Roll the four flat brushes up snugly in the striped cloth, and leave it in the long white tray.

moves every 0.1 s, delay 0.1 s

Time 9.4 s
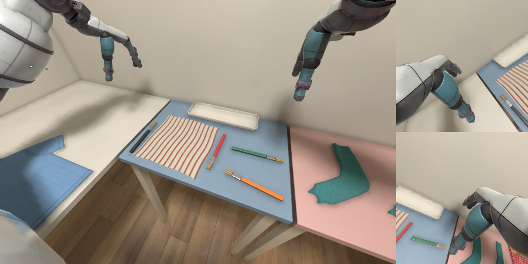C544 R567542343500600500543500590119t521486652i530630654m506630655e644517249 L431554392500600500457500410119t521513652i530370654m506370654e352565304

hold
B499502500
B495507500
B489513500
B483520500
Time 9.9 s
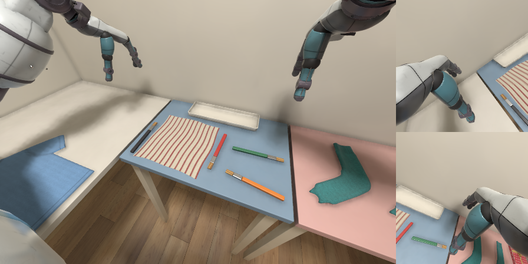C544 R567542343500600500543500590119t521486652i530630654m506630655e643517249 L431554392500600500457500410119t521513652i530370654m506370654e352565304

B479526500
B475531500
B473535500
B472536500
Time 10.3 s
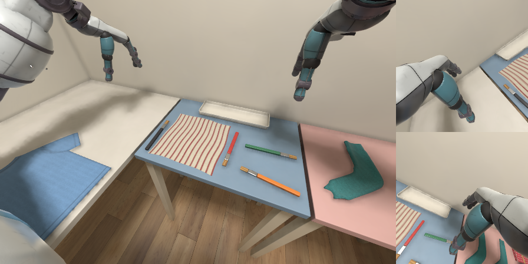C544 R567542343500600500543500590119t521486652i530630654m506630655e646517250 L431554392500600500457500410119t521513652i530370654m506370654e354565305

B472536500
B472535500
B474533500
B477529500
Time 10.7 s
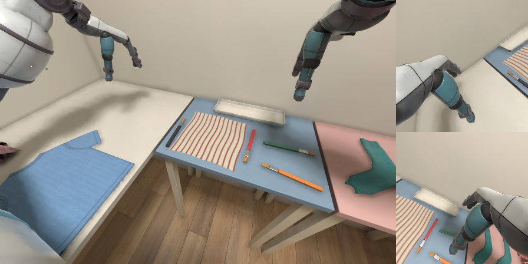C544 R567542343500600500543500590119t521486652i530630654m506630655e646517250 L431554392500600500457500410119t521513652i530370654m506370654e354565305

B481524500
B486518500
B491511500
hold
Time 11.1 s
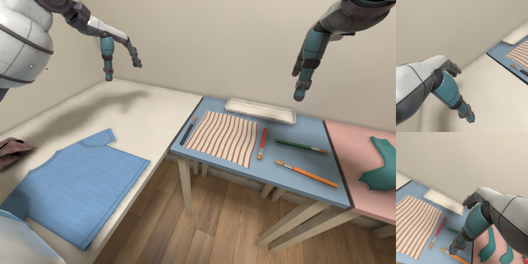C544 R567542343501600500543499590119t521486652i530630654m506630655e645517250 L431554392500600500457501410119t521513652i530370654m506370654e353565304

hold
hold
hold
hold
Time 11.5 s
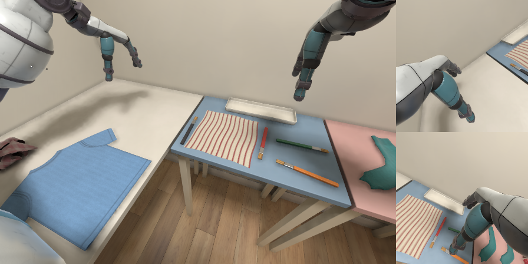C544 R567542343500600500543500590119t521486652i530630654m506630655e643517249 L431554392500600500457500410119t521513652i530370654m506370654e351565304

hold
Le496493497
Le489481492
Le485471489
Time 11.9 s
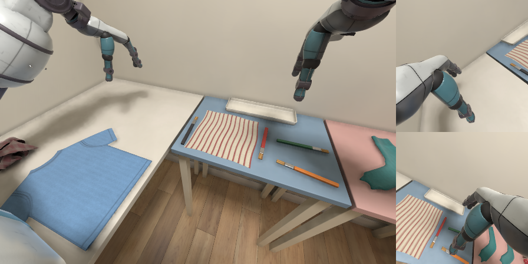C544 R567542343500600500543500590119t521486652i530630654m506630655e644517249 L431554392500600500457500410119t521513652i530370654m506370654e351564304

Le485470488
Le487472488
Le489475489
Le491478490
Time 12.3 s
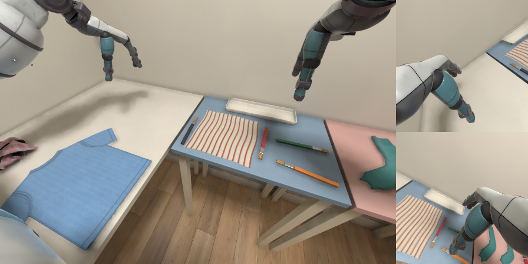C544 R567542343500600500543500590119t521486652i530630654m506630655e644517249 L431554392500600500457500410119t521514652i530370654m506370654e345552299

Le493482492
Le495485494
Le496489495
Le497492496
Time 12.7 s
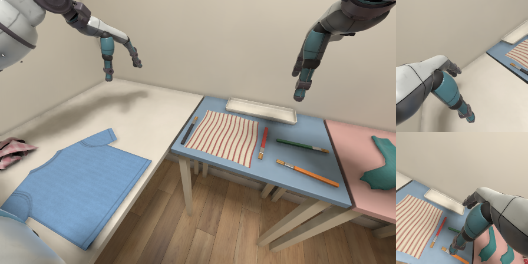C544 R567542343500600500543500590119t521486652i530630654m506630655e644517249 L431554392500600500457500410119t521514652i530370654m506370654e342543296

L499500500e497494496
Le498495497
hold
hold
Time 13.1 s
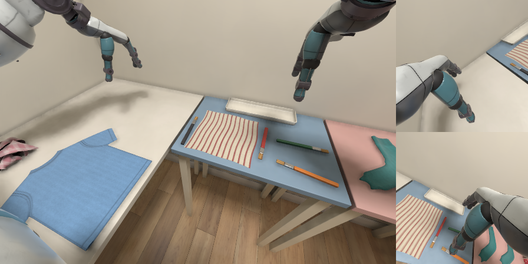C544 R567542343500600500543500590119t521486652i530630654m506630655e644517249 L431554392500600500457500410119t521514652i530370654m506370654e341540294

hold
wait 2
Li499500500m500508500
Li496500500m500532494
Li493500499m501562471
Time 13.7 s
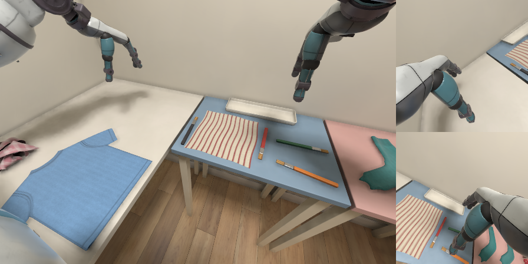C544 R567543343500600500543500590119t521486652i530630654m506630655e644517249 L431554392500600500457500410119t521514652i530370654m506371654e341540294

Li493500499m502564445
Lm502541451
hold
Lm501503491
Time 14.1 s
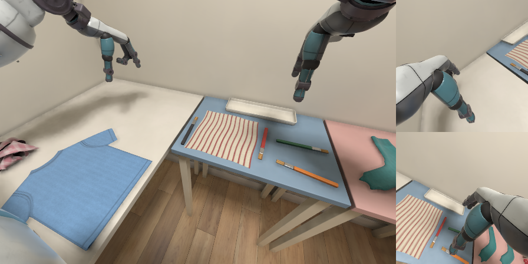C544 R567543343500600500543500590119t521486652i530630654m506630655e644517249 L431554392500600500457500410087t521514652i522371653m508442606e341540294

Lm501501493
hold
Ri499500500m500494500
Ri496500500m500465495
